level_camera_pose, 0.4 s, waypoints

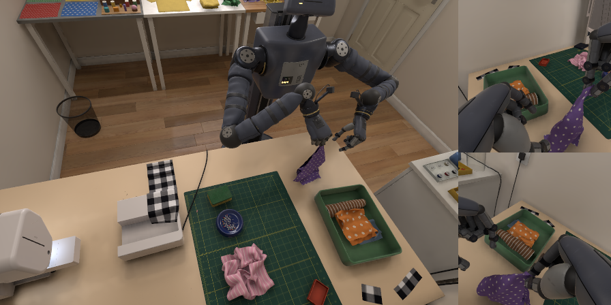R 420 685 565, 27 96 3, 42 -8 -91, 0, tips 14 39 125, 17 52 126, 6 45 63, -10 43 56, -22 42 51. L 524 722 593, -54 83 -15, -13 9 99, 29, tips 15 -17 124, 15 -77 125, 6 -43 74, -10 -40 66, -22 -39 59. Base. Camera 1677, 6 81 58, 100 -8 0
R605671391527596503542492409000t500500500i500500500m500500500r500500500l500500500 L631680398446583485487509599029t500500500i500500500m500500500r500500500l500500500 B500500500

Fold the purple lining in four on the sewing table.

Rt504528488i504475488m500499501 L640680402442580487488507599029t500501500r500500499l500500499
